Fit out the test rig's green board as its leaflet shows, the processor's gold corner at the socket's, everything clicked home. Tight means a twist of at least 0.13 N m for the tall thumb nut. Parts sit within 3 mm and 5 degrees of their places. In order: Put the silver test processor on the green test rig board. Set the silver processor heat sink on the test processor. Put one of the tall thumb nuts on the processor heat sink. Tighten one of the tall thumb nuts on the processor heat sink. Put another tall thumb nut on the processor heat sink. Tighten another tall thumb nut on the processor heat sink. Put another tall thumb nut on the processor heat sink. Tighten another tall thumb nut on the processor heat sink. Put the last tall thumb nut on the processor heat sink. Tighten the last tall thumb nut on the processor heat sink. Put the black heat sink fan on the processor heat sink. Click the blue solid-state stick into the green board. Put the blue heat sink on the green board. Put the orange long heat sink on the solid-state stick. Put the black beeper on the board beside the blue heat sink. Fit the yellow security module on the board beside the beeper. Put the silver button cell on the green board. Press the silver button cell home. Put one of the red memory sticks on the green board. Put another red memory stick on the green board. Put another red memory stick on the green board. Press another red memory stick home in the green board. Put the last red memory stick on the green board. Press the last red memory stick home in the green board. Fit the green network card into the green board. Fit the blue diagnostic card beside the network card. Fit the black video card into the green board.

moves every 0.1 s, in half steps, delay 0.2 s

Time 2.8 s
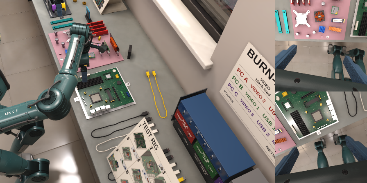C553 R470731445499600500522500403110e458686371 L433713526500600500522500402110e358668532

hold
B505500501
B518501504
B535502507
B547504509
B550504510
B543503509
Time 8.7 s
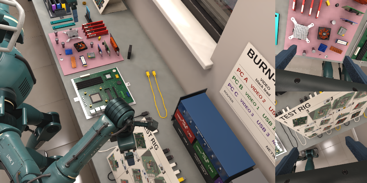C553 R519704346516599504523500403110e459688304 L444744547511598482546479414110e364702548

L543548454502508506500e556540507
L546540454505510506500e555524505
L544530456506510505500e555516503
L541524458509510505500e554508501
L538520461512510503500e554506498
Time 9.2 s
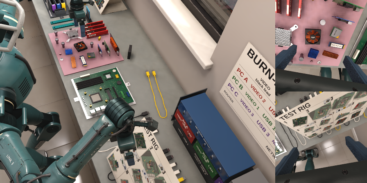C553 R519704346516599504523500403110e459688303 L455758536506598480541480411110e377714549

L535512467514510502500e553500497
L532508473512510503500e548496496
L527504476512510503500e540492496
L524502482513508500500e535490496
L519500485512506499500e528488496
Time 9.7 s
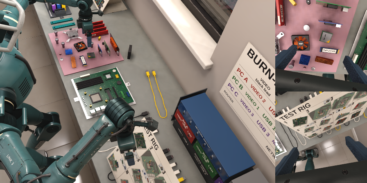C553 R519704346517599504523500403110e459688304 L464762526501600490533491406110e391715549

L513500490508504501500e519486498
L508500494506502501500
L506498498503502500500
hold
hold
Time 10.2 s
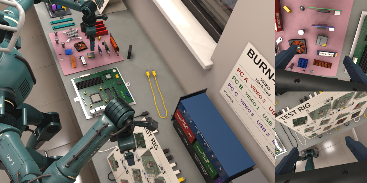C553 R519704346516599504523500403110e460689304 L469762523500600499529500404110e398712548

hold
hold
L500504500500500500460
L502520499500500500460
L502540499500500500460
L500564497500500500460
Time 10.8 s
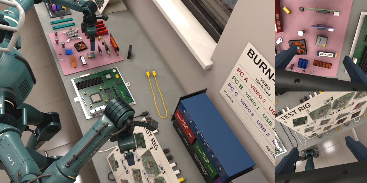C553 R519704346517599504523500403110e460688304 L469763523500600500528500404105e398712548

L500576500500502497460
L500570500500502497464
L500550500
L500526500
hold
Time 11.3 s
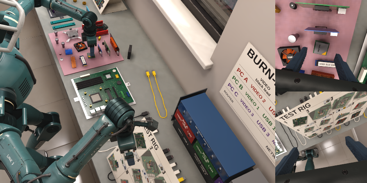C553 R519704346517599504523500403110e460689304 L470779523501600500527500404060e398717548

L500500500
hold
L500502500
L500512500
L500522500498500501500
L499526498
L497522500
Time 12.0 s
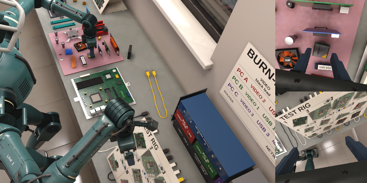C553 R519704346517599504523500403110e460689304 L470782523501600500527500404046e399718547

L498512501
hold
hold
L500500500500498500460
L500500500500498500460
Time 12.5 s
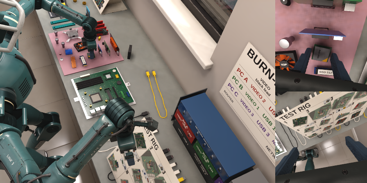C553 R519704346517599504523500403110e460689304 L469786523501600499527499404046e399719547

L500500500500500500460
L500500500500500500465
hold
hold
hold
hold
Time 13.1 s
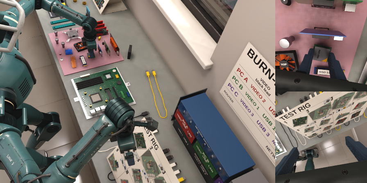C553 R519704346516599504523500403110e460689304 L469786523501600499528499404033e399720547

L501484489500508500500
L505470474500518500500
L512462440500536500500e532490493
L517462411501550502500e550494486
L521466387501560502500e567500478
L524474375500562500500e578504470
L523480370498562501500e588504460
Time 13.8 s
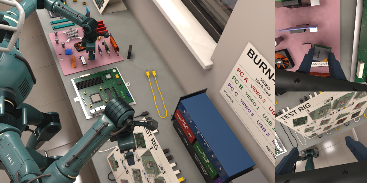C553 R519704346517599504523500403110e460688304 L471780511500600500505500400033e405718546

L523484370498560501500e592504449
L525488369500560500500e591504442
L525494369500560500500e592506429
L523500373500560500500e583506425
L522508382499560498500
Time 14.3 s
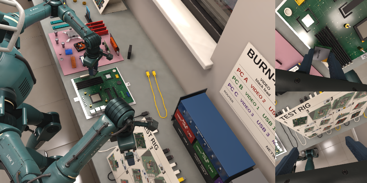C553 R519704346517599504523500403110e460688304 L477774478500600500451500413033e428719534

L517518405499560498500
L513528432500556500500
R500500500 L506536465500538500500
L502538486500518500500
L499524498497506500500
